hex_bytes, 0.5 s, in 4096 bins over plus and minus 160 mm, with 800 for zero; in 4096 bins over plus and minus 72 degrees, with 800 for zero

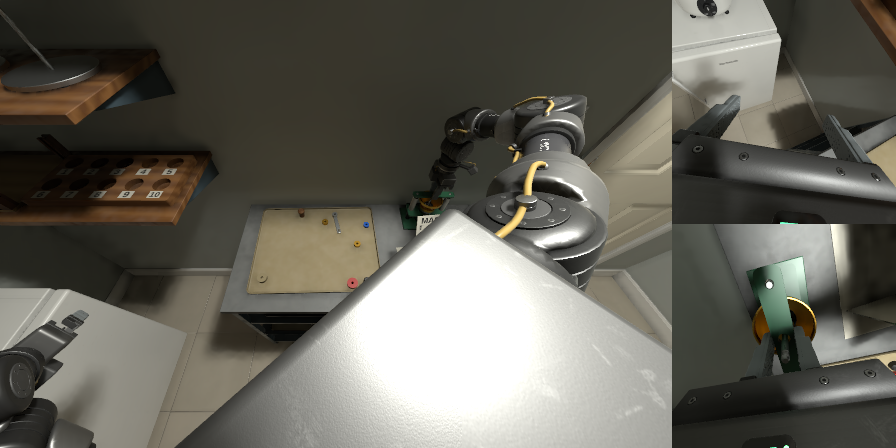R 385 639 617, 0 100 -1, -1 -1 -100, 28. L -547 473 67, -61 69 38, 54 0 84, 110. Base. Head -41 54. Camera 810, 0 81 59, 100 0 0

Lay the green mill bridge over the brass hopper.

8067FA879800800800DBA800800800800800800000800800800800800
